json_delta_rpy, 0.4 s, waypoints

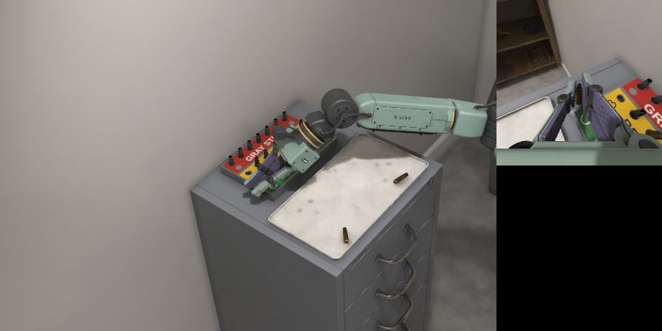R 801 134 831, 38 72 -58, 88 -47 0, 9. Base. Camera -59 950 1998, 54 -50 -68, -74 -66 -10

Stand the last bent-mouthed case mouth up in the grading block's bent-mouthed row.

{"arm": {"position": {"x": -6.4, "y": -11.9, "z": 6.3}, "rotation": {"roll": -7.1, "pitch": 3.8, "yaw": -0.2}, "grip": 0.07}, "base": {"forward": -0.1, "left": 0.0, "turn_left": 0.0}}
